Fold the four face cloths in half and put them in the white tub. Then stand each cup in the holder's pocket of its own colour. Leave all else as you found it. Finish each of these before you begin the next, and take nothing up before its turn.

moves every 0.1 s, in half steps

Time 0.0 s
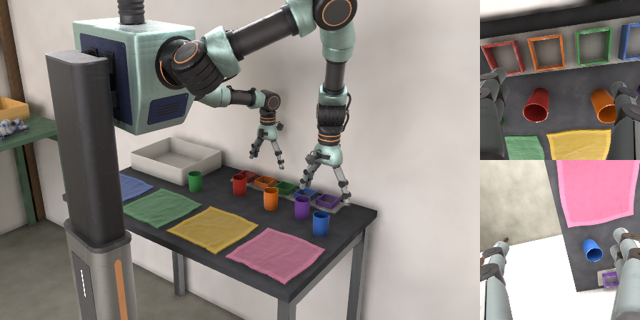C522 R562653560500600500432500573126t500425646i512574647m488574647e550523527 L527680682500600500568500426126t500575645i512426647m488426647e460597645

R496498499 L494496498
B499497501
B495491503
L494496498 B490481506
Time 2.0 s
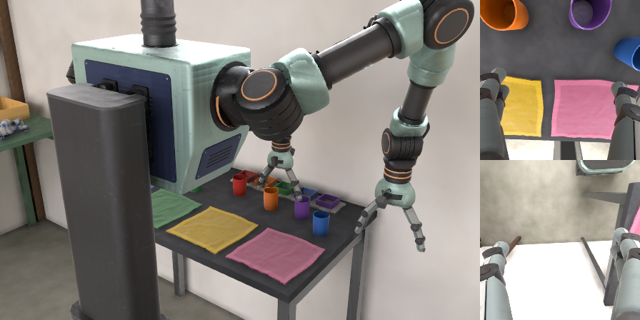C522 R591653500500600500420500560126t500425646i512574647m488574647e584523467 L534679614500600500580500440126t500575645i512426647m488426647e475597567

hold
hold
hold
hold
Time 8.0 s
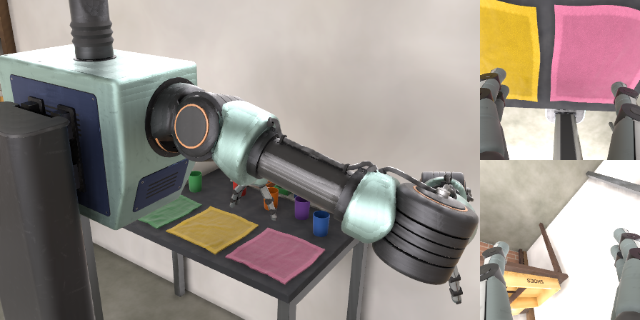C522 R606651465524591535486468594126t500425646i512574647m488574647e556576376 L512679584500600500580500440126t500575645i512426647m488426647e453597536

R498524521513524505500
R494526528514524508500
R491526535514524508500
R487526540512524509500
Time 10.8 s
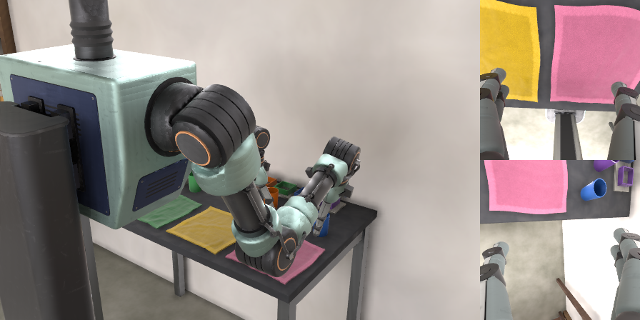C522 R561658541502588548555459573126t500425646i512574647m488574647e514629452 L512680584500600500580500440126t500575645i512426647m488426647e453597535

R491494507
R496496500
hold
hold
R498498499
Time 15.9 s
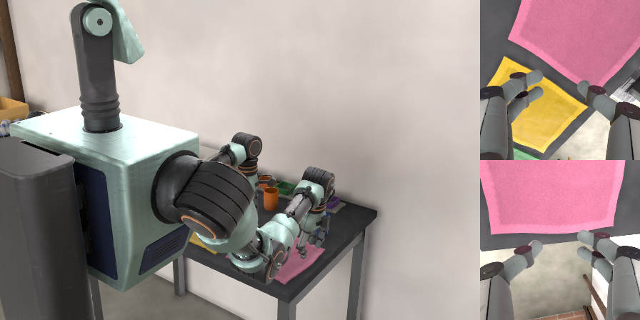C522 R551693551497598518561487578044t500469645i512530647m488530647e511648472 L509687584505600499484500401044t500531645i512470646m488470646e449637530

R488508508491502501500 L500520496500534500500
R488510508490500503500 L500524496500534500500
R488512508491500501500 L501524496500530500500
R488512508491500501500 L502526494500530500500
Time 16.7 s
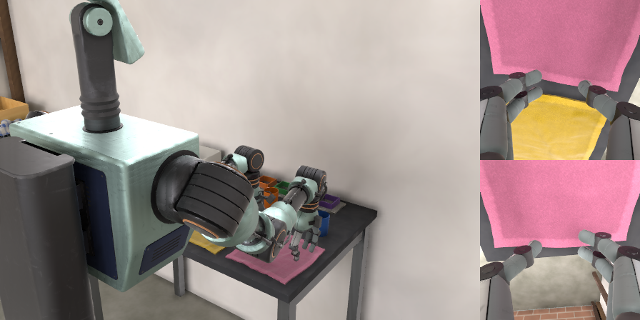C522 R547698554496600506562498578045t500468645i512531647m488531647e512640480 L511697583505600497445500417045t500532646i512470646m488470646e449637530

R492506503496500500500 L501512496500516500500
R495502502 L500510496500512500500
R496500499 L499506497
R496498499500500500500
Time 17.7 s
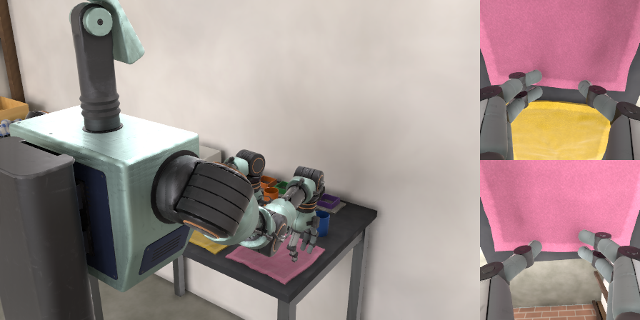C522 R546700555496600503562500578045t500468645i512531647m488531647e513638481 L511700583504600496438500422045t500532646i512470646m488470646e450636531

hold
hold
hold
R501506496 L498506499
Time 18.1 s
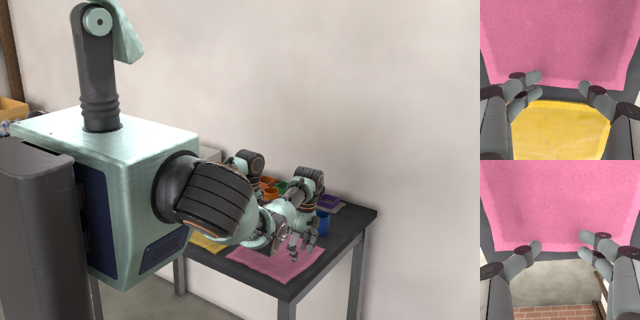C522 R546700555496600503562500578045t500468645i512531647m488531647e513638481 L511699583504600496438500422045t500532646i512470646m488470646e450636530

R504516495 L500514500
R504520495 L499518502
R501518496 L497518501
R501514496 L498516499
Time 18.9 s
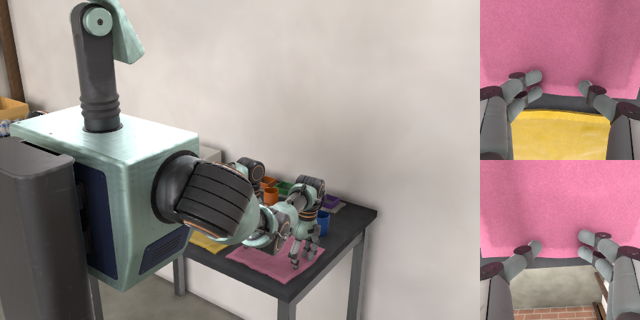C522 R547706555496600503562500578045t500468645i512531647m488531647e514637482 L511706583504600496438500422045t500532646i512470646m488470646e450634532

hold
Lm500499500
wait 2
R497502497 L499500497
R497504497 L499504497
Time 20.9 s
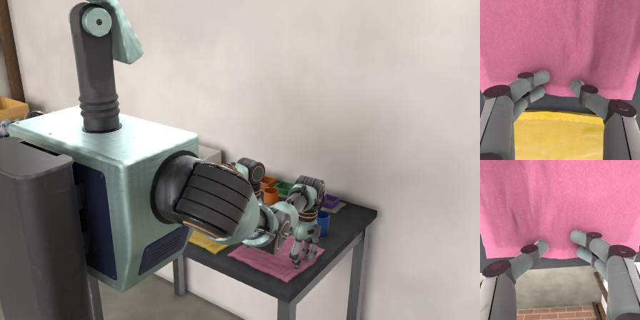C522 R547707555496600504562500578031t500477646i512521647m488529646e515636482 L512707583505600497438501422028t500521645i512480646m488472647e450634533

Rt500507499i500493499 Lt500495500i500505500
Rt500507499i500493499 Lt500495500i500505500m500501500
Lt500495500i500505500m500500501
Rt500505500i500494500 Lt500494500i500505500
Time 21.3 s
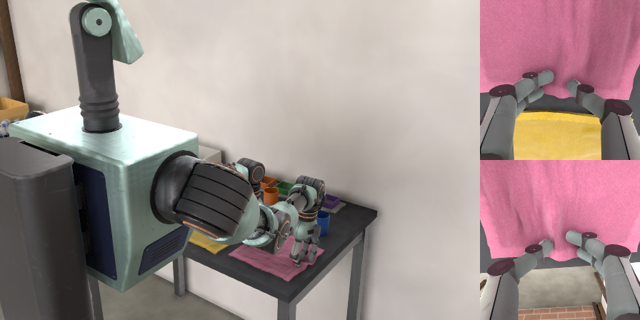C522 R547707555496600504562500578023t500483646i512515647m488529646e515636482 L511707583504600497438500422022t500517646i512485647m488471647e450634533

Rt500505500i500495500 Lt500494500i500506500
Rt500506500i500495500 Lt500494500i500506500
Rt500506499i500494499 Lt500493499i500506499m500500499
Rt500501499i500494499 Lt500493499i500507499
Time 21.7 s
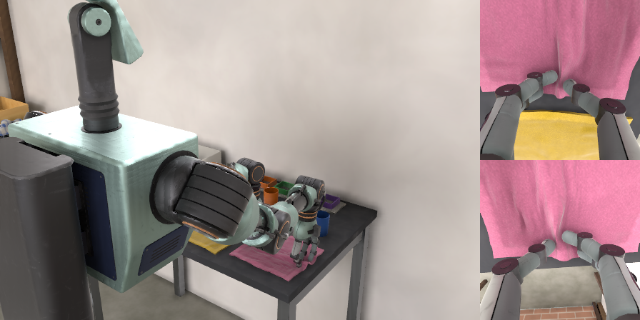C522 R547707555496600503562500578017t500486646i512510647m488530646e515636482 L511707583504600497438500422015t500512646i512489647m488471647e450634533

Ri500494499m500500501 Lt500493499i500507499
Lt500498499i500506499
Ri500494500 Lt500499499i500507499m500500501
Ri500494499m500501500 Li500507499
Ri500493499 Lt500497499i500503499
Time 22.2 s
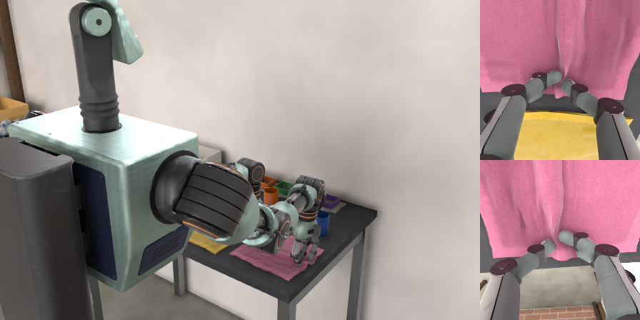C522 R547707555496600504562500578016t500485646i512507648m488529646e515636482 L511707583504600497438500422011t500511646i512494648m488471647e450633533

Rt500507497i500493496m500495499 Lt500485493i500511494m500509498
Rt500519492i500484492m500486497 Lt500474486i500519489m500518495
Rt500527485i500477487m500477493 Lt500469480i500526485m500524492
Rt500526484i500476486m500478493
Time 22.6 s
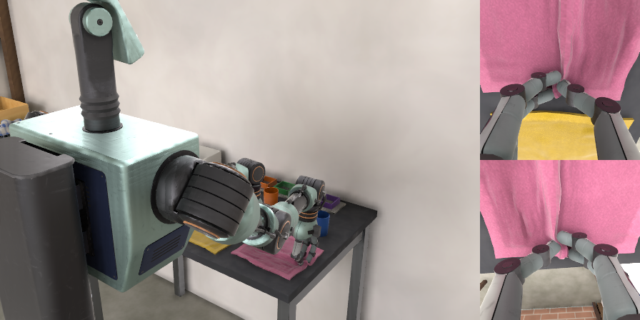C522 R547707555496600504562500578000t500492643i512504646m488514642e515636482 L512707583504600496438500422000t500505644i512493647m488487642e450634533

Rt500525485i500475486m500485495 Lt500472481i500528485
Rt500525485i500474486 Lt500472482m500508497
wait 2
R498494495t500525485i500473485m500490496 L496492499m500509497
R498484495 L496484499i500529485
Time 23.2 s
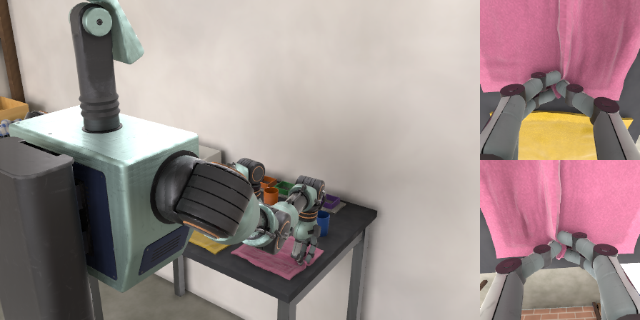C522 R547707555496600504562500578000t500493643i512505647m488512642e515637482 L511706583504600496438500422000t500503644i512493647m488487642e450634533

R500476496 L496474499
R499470497t500525484i500472485m500489496 L496470499t500472481
R501466498502500501500 L498466499500502500500
R502464501 L497462501i500529484
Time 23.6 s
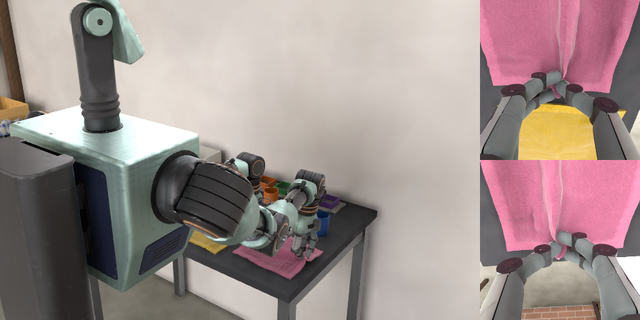C522 R547701555495600504562500578000t500494643i512505647m488511643e514638481 L511701583504600496437500422000t500503644i512493648m488488642e450635532

R504460501i500472484 L499458502499500497500m500510496
R502456501t500526484m500489495 L501456503
R504452501502500501500 L500452504501500496500
R505450504506500500500 L502448505504500495500
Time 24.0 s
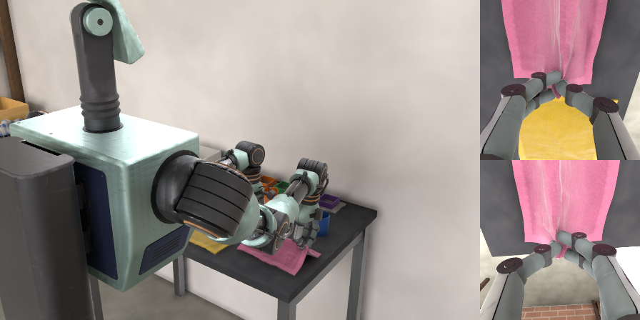C522 R547693556495600505562500578000t500494644i512505647m488511643e514637482 L512692584506600496437501422000t500503644i512493648m488488642e450635532

R506446507508500497500 L502448505504500495500
R507444509508500497500 L505444508505500493500
R508446512508498497500 L506446511505498493500
R512448513508498497500 L508448514505498493500
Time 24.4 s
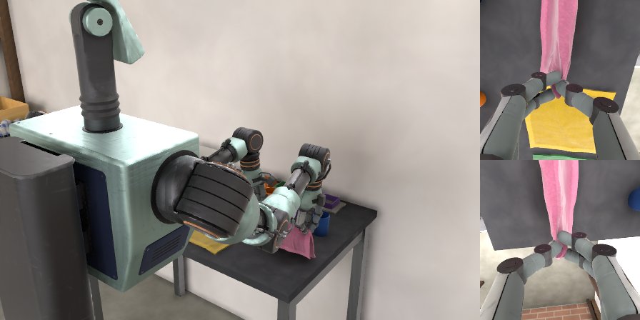C522 R549681559497599511562494578000t500494644i512505648m488511643e514636483 L514681586511599499438506422000t500503644i512493648m488488642e450635532

R511452515508498497500 L509452514505500491500
R513452516510498495500 L511454515505500491500
R515454517510498495500 L512454518508500490500i500530484
R516456519511500494500 L514456518510500491500
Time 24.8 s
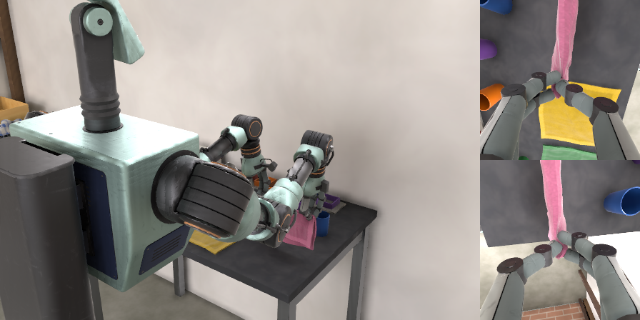C522 R552672563500599517561487578000t500494644i512505648m488511643e515633484 L517671590517598504439514422000t500503644i512493648m488488642e451632533

R519458522514500492500 L515458521510498491500
R520462525514498492500 L517460524510498491500
R522462528511498494500 L518462526511500489500
R520466525510498495500 L518468526510500491500
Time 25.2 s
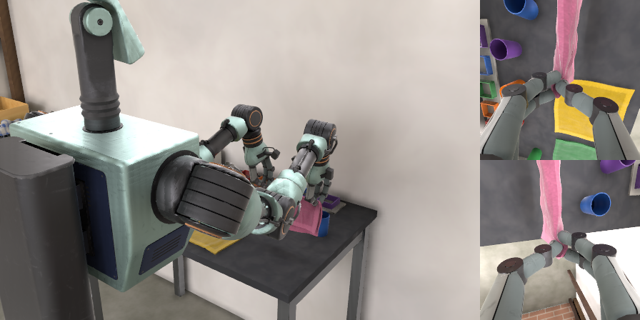C522 R557664569504597526559477577000t500494643i512505648m488511643e518629486 L521663596524596511441524423000t500503644i512493648m488487643e452629535

R520470525511500494500 L518470526507500492500
R519474522508500495500 L517474524507500492500
R515476521508498495500 L514478520507500492500
R514480518508498497500 L512482518507500494500
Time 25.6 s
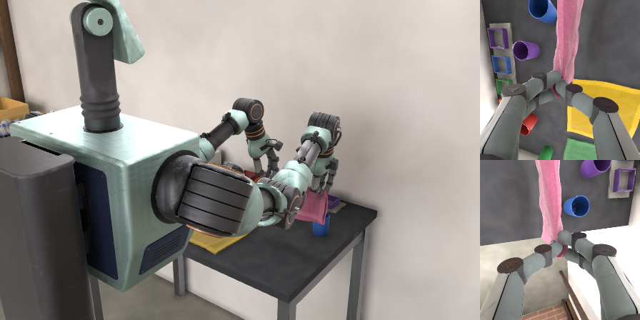C522 R561658574508594532558470576000t500494643i512505648m488511643e520624487 L525658601529594516442531424000t500503644i512493648m488487643e453625538

R512486513506500496500 L511482515504500495500
R509488510505500498500 L508486512503500497500
R505492504
hold
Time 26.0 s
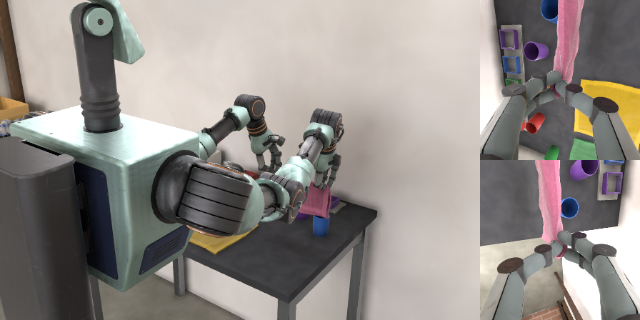C522 R564656577509593535557466575000t500494643i512505648m488511643e522622488 L527656604531593518443534425000t500503644i512493648m488487643e453622539

hold
hold
R497498497
hold
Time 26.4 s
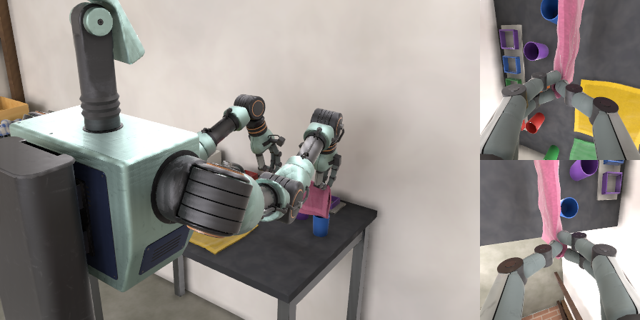C522 R564656577509593535557466575000t500494643i512505648m488511643e522622488 L527656604531593518443534425000t500503644i512493648m488487643e453622539

hold
hold
hold
hold
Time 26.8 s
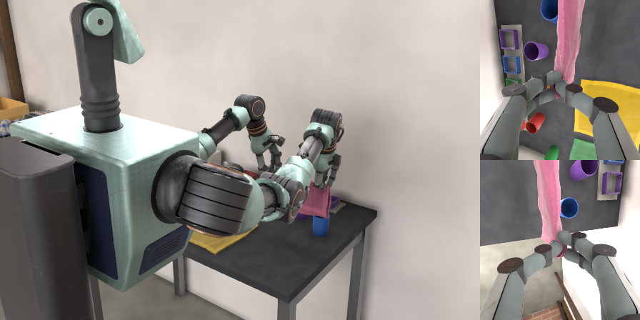C522 R564656577509593535557466575000t500494643i512505648m488511643e522622488 L527656604531593518443534425000t500503644i512493648m488487643e453622539

hold
hold
hold
hold
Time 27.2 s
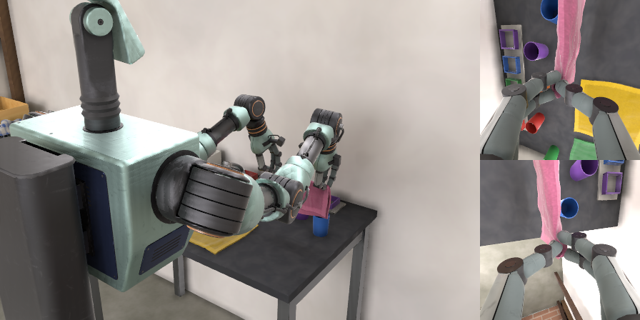C522 R564656577509593535557466575000t500494643i512505648m488511643e522622488 L527656604531593518443534425000t500503644i512493648m488487643e453622539

B500501500
B501504500
B503510500
B504517500
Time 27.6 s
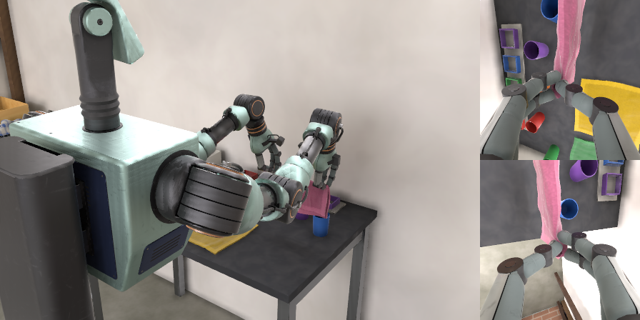C522 R563656578509593535557466575000t500494643i512505648m488511643e521622490 L526656605531593518443534425000t500503644i512493648m488487643e452622541

B506523500
B507529500
L495498502 B509534500
B511540500
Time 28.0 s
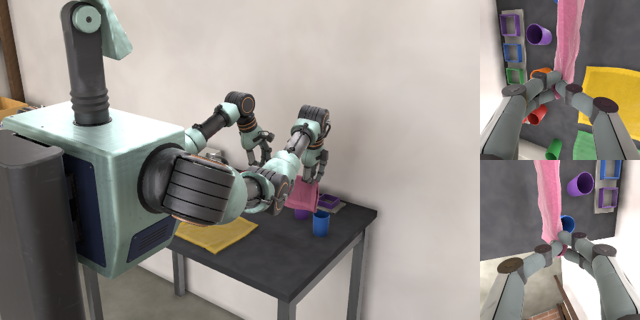C522 R555656588509593535557466575000t500494643i512505648m488511643e513621499 L519656615531593518443534425000t500503644i512493648m488487643e445622550

B512544499
B513548499
B514554500
B515557500
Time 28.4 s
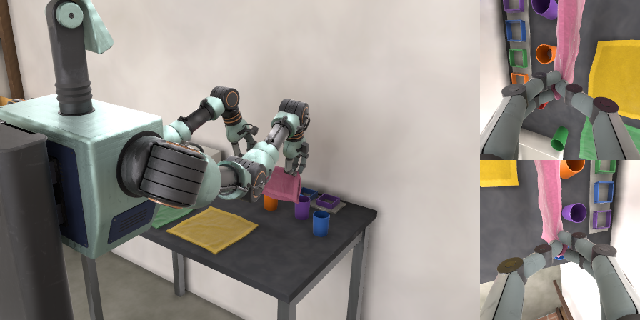C522 R542656604509593535557466575000t500494643i512505648m488511643e500622516 L506656631531593518443534425000t500503644i512493648m488487643e432621567

B516561500
B517565500
B517566500
B518568500
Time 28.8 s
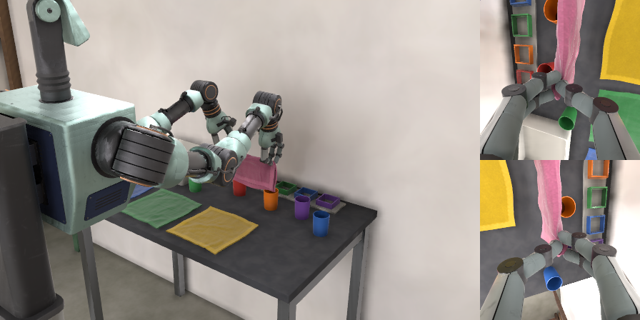C522 R525656627509593535557466575000t500494643i512505648m488511643e483622537 L488656654531593518443534425000t500503644i512493648m488487643e415622589

B519571499
B519572499
B519572500
B519572500
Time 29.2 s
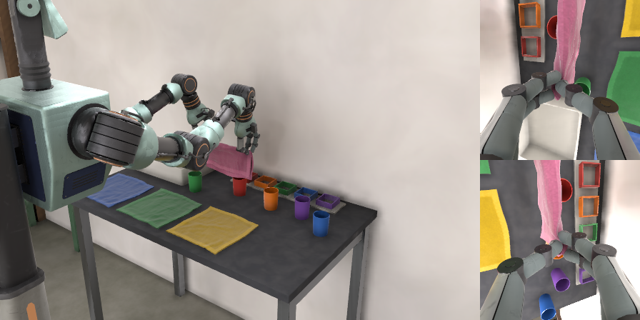C522 R505656651509593535557466575000t500494643i512505648m488511643e463622562 L469656678531593518443534425000t500503644i512493648m488487643e395622614

B519573500
B519571500
B518569500
B518568500
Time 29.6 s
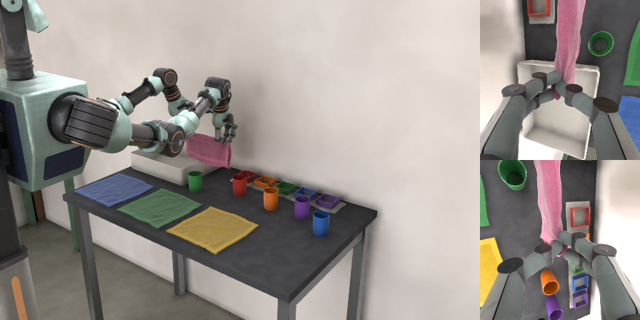C522 R486656676509593535557466575000t500494643i512505648m488511643e444622587 L450656703531593518443534425000t500503644i512493648m488487643e376622638

B517565499
B517562499
B516560500
B515555500
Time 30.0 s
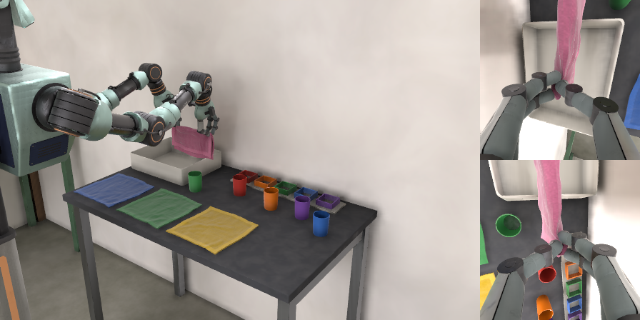C522 R469656698509593535557466575000t500494643i512505648m488511643e427622609 L433656725532593518443534425000t500503644i512493648m488487643e359622661

B513551500
B512547500
B511543500
B510536500
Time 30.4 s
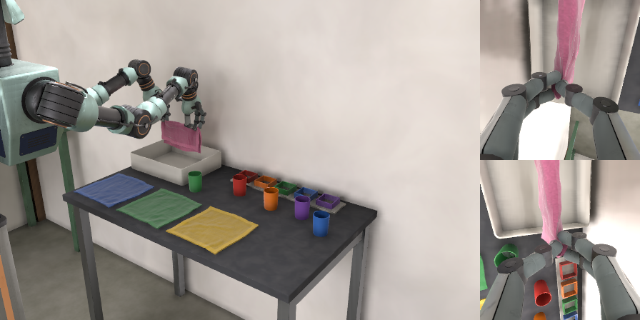C522 R456656715509593535557466575000t500494643i512505648m488511643e414622625 L420656742532593518443534425000t500503644i512493648m488487643e346622677

B508531500
B507525500
B505520499
B504514500
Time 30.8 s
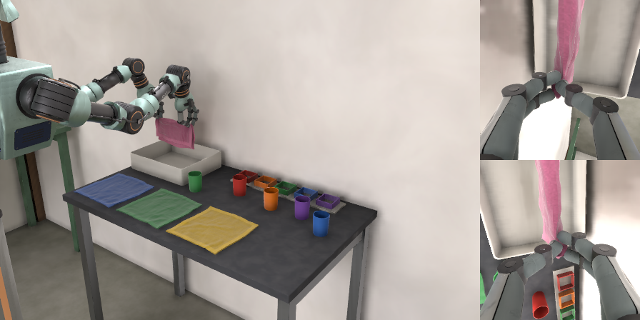C522 R449656724509593535557466575000t500494643i512505648m488511643e407622635 L412656751532593518442534425000t500503644i512493648m488487643e339622686

B502508500
hold
hold
hold
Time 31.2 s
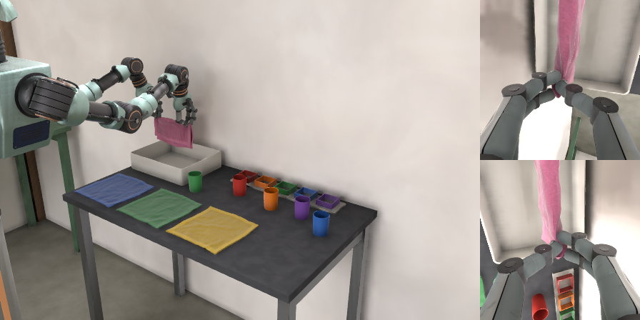C522 R447656725509593535557466575000t500494643i512505648m488511643e405622636 L411656753532593518442534426000t500503644i512493648m488487643e337622688

hold
hold
hold
hold
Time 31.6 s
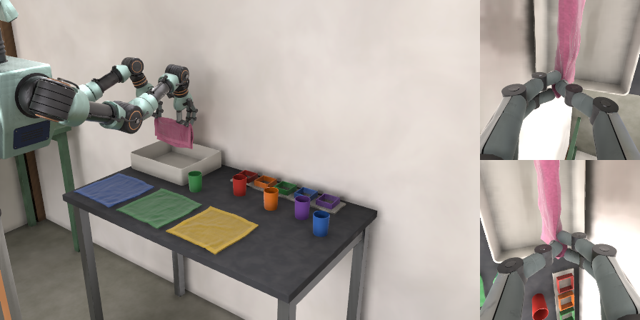C522 R448656725509593535557466575000t500494643i512505648m488511643e405622636 L412656752531593518442534426000t500503644i512493648m488487643e337622688

hold
R502500501503500499500 L502500501503500499500
R506502507506500496500 L506502507506500496500
R511504511507500494500 L509504510507500494500
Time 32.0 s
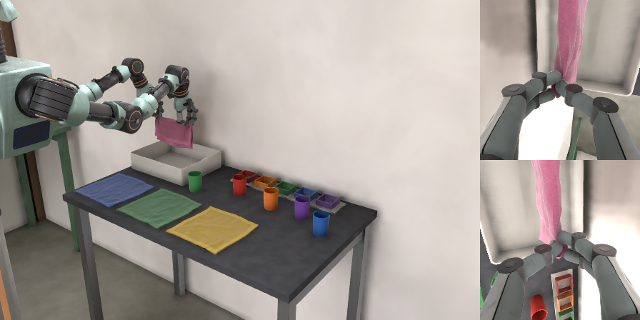C522 R448657726510592537557464574000t500495643i512505648m488511643e405622636 L412656753533592520443536426000t500503644i512493648m488487643e337622688

R513504511509500493500 L510506512509500493500
R514506514512500492500 L513508516510500491500
R515510517512500490500m500488495 L514510518512500492500
R516510519512500490500 L514512520514498491500
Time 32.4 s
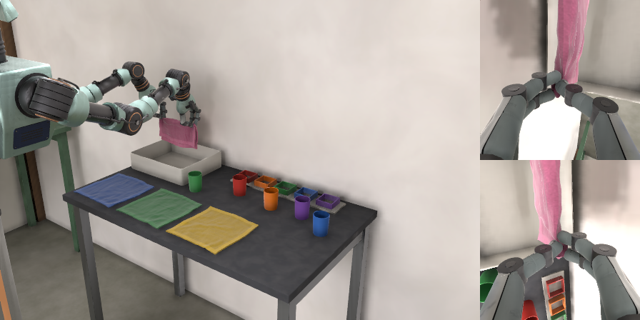C522 R452659730515589543555456571000t500495643i512505648m488511643e405623636 L416658757538589526445544429000t500503644i512493648m488487643e337622688

R516512519513500488500 L516514519515498489500
R517516517515500489500 L516518519515500489500
R515518517515500489500 L514518518515500489500
R516520515515500489500 L513520516515500489500
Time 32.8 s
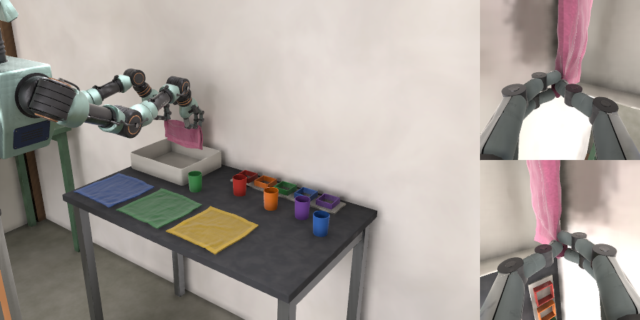C522 R456662735522582552551445566000t500495643i512505648m488511643e405625635 L420662762544582535450556434000t500503644i512493648m488487643e336625687

R514518514515498489500 L511520515515500489500
R512520513515498489500 L509520514515500489500
R511522511515500489500 L508522514513500488500
R509522510513500488500 L508522512512500490500
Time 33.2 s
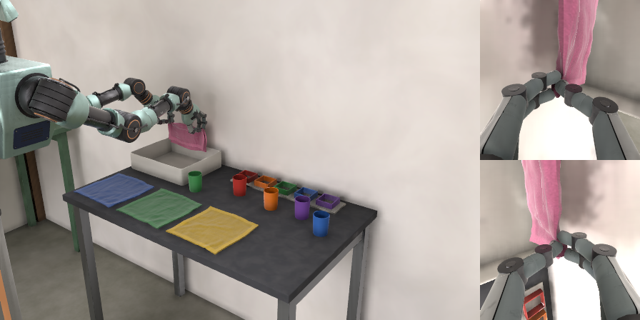C522 R459667739528574561546434560000t500495643i512505648m488511643e404629633 L423667766551574543455566440000t500502644i512493648m488487643e335628685

R509526510512500490500 L506528511512498492500
R508528512512500492500 L506528511512500492500
R509530510509500493500 L506530511510500491500
R506530507509500493500 L505530508510500491500
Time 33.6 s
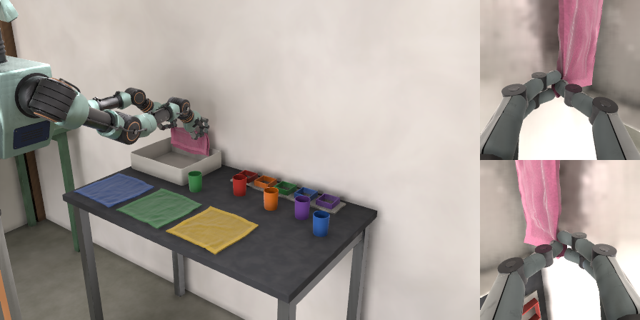C522 R461673742533568566541427555000t500495643i512505648m488511643e404629632 L425673769555568549459573445000t500502644i512493648m488487643e334629685

R505530504512500492500 L504530506512500492500
R500532500509500493500 L499532502508500495500
R497530497506500496500 L497530497506500496500
R493526491 L492526493
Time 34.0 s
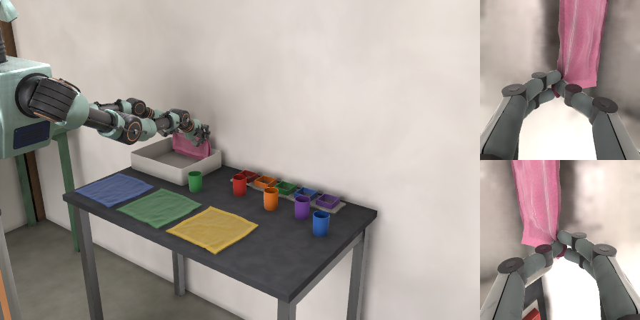C522 R462681743536562570538422550000t500495643i512505648m488511643e405630632 L426680770558562553462578450000t500502644i512493648m488487643e334629686

R491528484500500500500 L487530484500500500500
R488526480497500501500 L486526482497500503500
R486524480494500504500 L484524481494500504500
R483524478492502505500 L482522480493498506500
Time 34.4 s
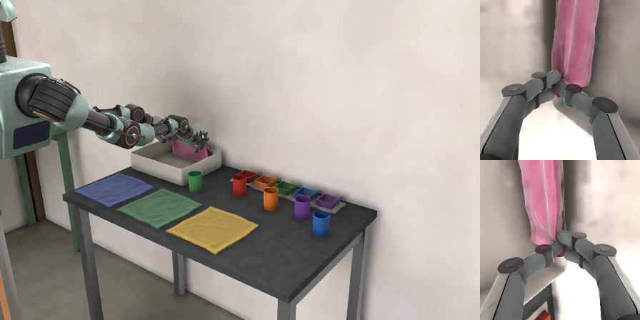C522 R460687740535564569539423551000t500495643i512505648m488511643e403633630 L424687767557564552461576448000t500502644i512493648m488487643e333632684

R483522478492502503500 L482520480495498507500
R483520476492500503500 L483520476493498506500
R483518476492500503500 L483520476493498506500
R483520476492502505500 L481520478493500506500
